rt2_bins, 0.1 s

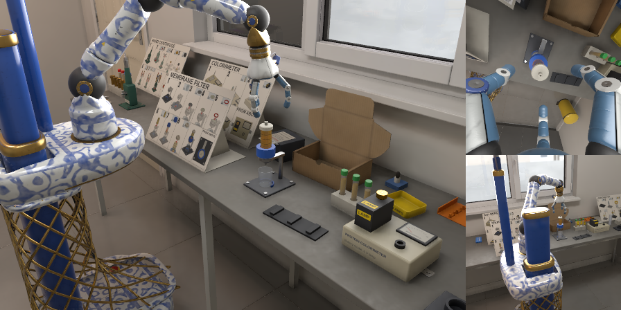R 447 -407 278, 9 -9 -99, -18 -98 7, 100, tips 0 -59 146, 50 29 147, -50 29 147. Base. Camera -352 -1303 689, 54 72 -43, 79 -61 -3

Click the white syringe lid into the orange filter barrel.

0 127 130 132 121 121 128 70 128 128 128 128 128 128 128 128 128 128 128 128
